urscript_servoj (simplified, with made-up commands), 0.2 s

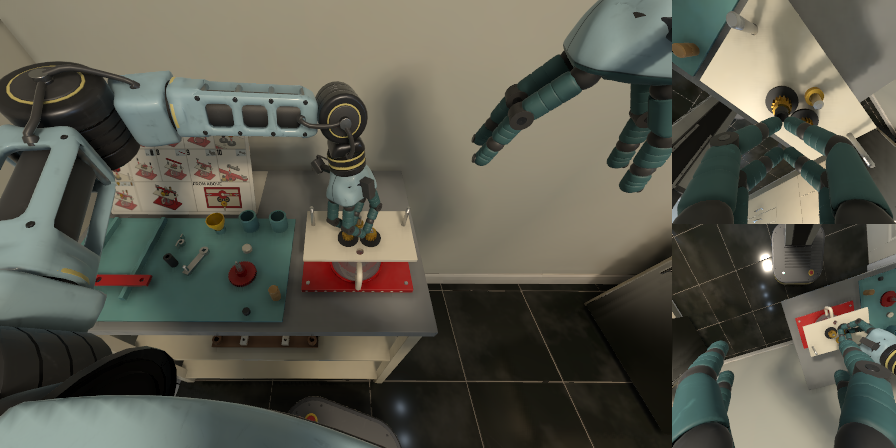R joints 152 28 -120 93 -38 95 142, 403 -119 420, 0 0 -100, 0 100 0, 112, tips 19 -66 131, 19 66 131, -19 66 131, -19 -66 131. L joints 103 38 -103 103 -71 75 34, 442 81 180, -8 -20 -98, 89 -46 2, 1, tips 19 7 130, 19 -10 130, -19 -7 129, -19 7 129. Torso joints 730. Base. Camera 126 23 585, 60 19 -78, 30 -95 0
right: servoj([2.6552, 0.4973, -2.1009, 1.6315, -0.6679, 1.6513, 2.4787])
right: rq_move(0)
right: set_thumb([0.019, -0.066, 0.131])
right: set_index([0.019, 0.066, 0.131])
right: set_middle([-0.019, 0.066, 0.131])
right: set_ring([-0.019, -0.066, 0.131])
left: servoj([1.8046, 0.6620, -1.7920, 1.8022, -1.2407, 1.3166, 0.5944])
left: rq_move(253)
left: set_thumb([0.019, 0.007, 0.130])
left: set_index([0.019, -0.010, 0.130])
left: set_middle([-0.019, -0.007, 0.129])
left: set_ring([-0.019, 0.007, 0.129])
set_torso([0.730])
set_base([0.000, 0.000, 0.0000])

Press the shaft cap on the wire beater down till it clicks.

left: servoj([1.8127, 0.6641, -1.7848, 1.8023, -1.2324, 1.3281, 0.5943])
left: rq_move(246)
left: set_thumb([0.019, 0.010, 0.131])
left: set_index([0.019, -0.010, 0.131])
left: set_middle([-0.019, -0.010, 0.131])
left: set_ring([-0.019, 0.010, 0.131])
set_base([0.000, 0.000, 0.0001])
